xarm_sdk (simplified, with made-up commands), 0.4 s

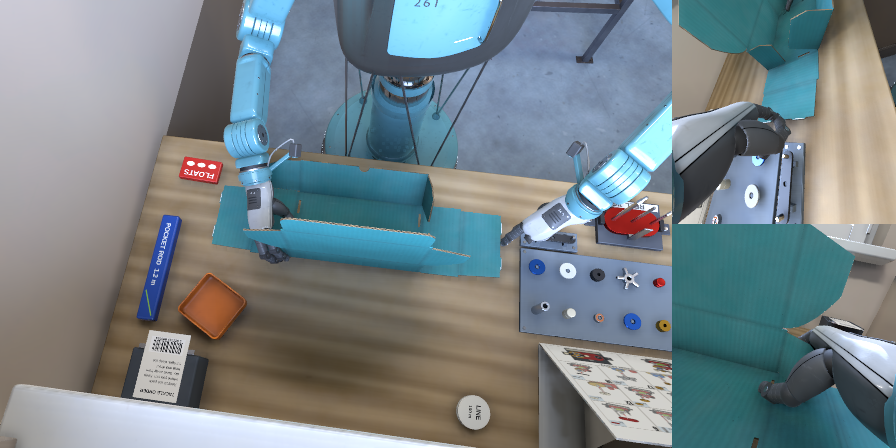R 480 -340 18, 44 41 -80, 88 -38 29, 44, tips 26 20 123, 21 79 125, 4 79 125. L 515 152 32, -8 19 -98, -41 89 21, 0, tips 33 -78 95, 27 -107 122, 5 -40 64. Base. Camera 784 -275 969, -33 4 -94, 11 99 0
right.set_servo_cartesian([480.0, -339.7, 18.3, 159.9, -32.0, 77.4])
right.set_gripper_position(386)
right.move_thumb(26.4, 20.4, 123.3)
right.move_index(20.5, 78.9, 125.3)
right.move_middle(4.2, 79.0, 125.3)
left.set_servo_cartesian([515.0, 152.1, 32.2, 168.1, 0.3, -155.2])
left.set_gripper_position(0)
left.move_thumb(32.9, -78.3, 94.5)
left.move_index(26.7, -106.7, 122.4)
left.move_middle(5.4, -40.0, 64.2)
base.move(0.0, 0.0, 0.0)

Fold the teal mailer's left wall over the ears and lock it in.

right.set_servo_cartesian([480.9, -338.2, 6.7, 159.6, -31.0, 77.5])
right.set_gripper_position(452)
right.move_thumb(15.6, 12.7, 124.1)
right.move_index(20.5, 78.4, 125.3)
right.move_middle(4.2, 79.2, 125.3)
left.set_servo_cartesian([509.4, 124.9, 72.6, 168.1, 0.0, -155.5])
left.move_index(30.3, -112.2, 120.6)
left.move_middle(5.3, -40.0, 64.1)
base.move(0.0, -0.1, 0.0)
